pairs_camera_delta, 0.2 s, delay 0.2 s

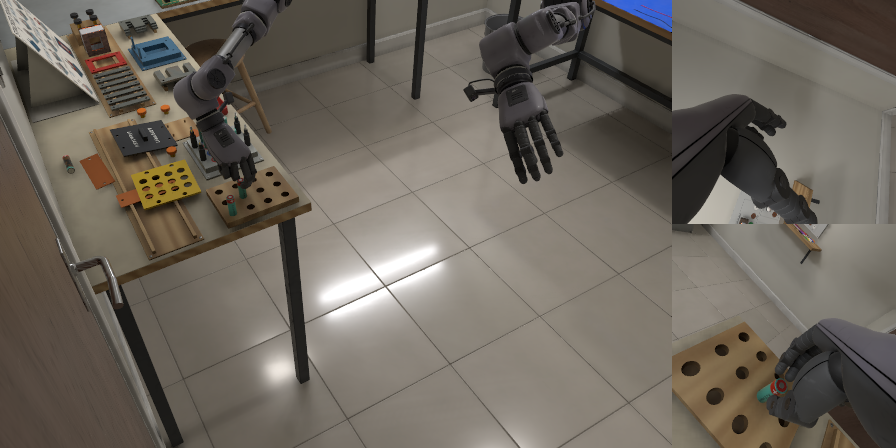R -224 -109 1440, 2 72 69, 71 47 -52, 27, tips 15 26 124, 22 68 125, 5 67 125, -11 40 66, -27 38 59. L 332 -99 1044, 40 90 17, 33 -32 89, 96, tips 15 12 123, 26 -105 124, 5 -106 125, -16 -106 122, -40 -102 103. Base. Camera 1778, -2 -73 -69

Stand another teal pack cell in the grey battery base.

R: position x=+0 y=+7 z=+7 grip=-1 thumb thumb_x=+0 thumb_y=+1 thumb_z=+0 index index_x=+0 index_y=-1 index_z=+0 middle middle_x=+0 middle_y=-1 middle_z=+0 ring ring_x=+0 ring_y=+0 ring_z=+0 little little_x=+0 little_y=+0 little_z=+0 | L: position x=+0 y=+0 z=+0 | base forward=+0 left=+0 turn_left=+0.0
